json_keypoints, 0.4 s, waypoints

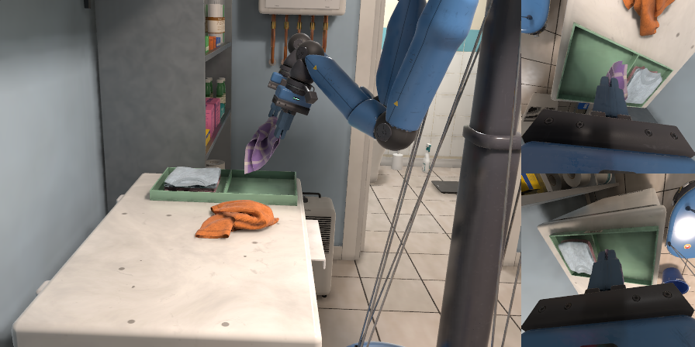R 448 -288 207, 34 8 -94, -94 1 -34, 3. L 426 -73 193, 32 0 -95, 92 24 31, 3. Base. Camera 437 1347 502, 3 -96 -29, -100 -3 2
{"right": {"points": [407.3, -297.4, 319.7, 458.5, -287.8, 211.0, 437.2, -287.6, 203.4]}, "left": {"points": [387.7, -73.1, 307.2, 436.5, -70.8, 197.0, 415.7, -76.1, 190.0]}, "base": [0.0, 0.0, 0.000]}

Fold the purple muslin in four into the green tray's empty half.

{"right": {"points": [364.4, -257.7, 320.8, 420.6, -255.6, 214.3, 402.2, -255.5, 206.5]}, "left": {"points": [360.0, -27.1, 317.4, 416.8, -25.8, 211.1, 396.1, -26.9, 202.4]}}
